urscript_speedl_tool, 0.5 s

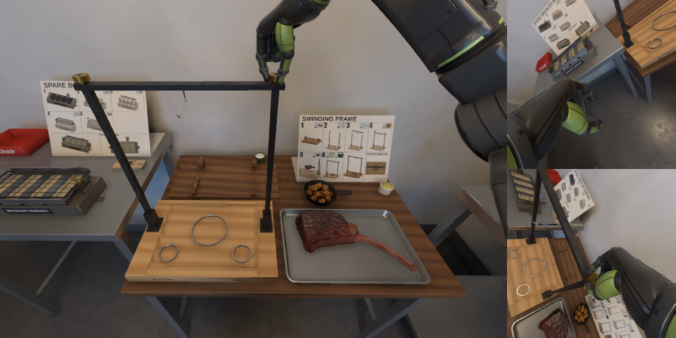R 41 138 448, 1 100 1, -64 0 77, 6, tips 13 33 124, 18 64 125, 7 44 70, -10 41 62, -22 41 56. L -577 412 74, 2 100 -1, 9 -2 -100, 42, tips 15 -18 124, 24 -75 125, 7 -76 125, -10 -40 66, -22 -39 60. Base. Head 0 41. Camera 1436, 0 65 76, 100 0 0

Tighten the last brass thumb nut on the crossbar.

speedl(in_tool([-0.002, -0.001, 0.000, 0.00, 0.00, 0.00]), a=5) # right
rq_move(208) # right
set_thumb([-0.010, -0.031, 0.005]) # right
set_index([0.001, 0.030, 0.005]) # right
set_middle([0.000, 0.000, 0.000]) # right
set_ring([0.000, 0.000, 0.000]) # right
set_little([0.000, 0.000, 0.000]) # right
speedl(in_tool([0.002, 0.000, -0.001, 0.00, 0.00, 0.00]), a=5) # left
rq_move(142) # left
set_thumb([0.000, 0.000, 0.000]) # left
set_index([0.000, 0.000, 0.000]) # left
set_middle([0.000, 0.000, 0.000]) # left
set_ring([0.000, 0.000, 0.000]) # left
set_little([0.000, 0.000, 0.000]) # left
set_base([0.000, 0.000, 0.000])
set_head([0.00, 0.00])
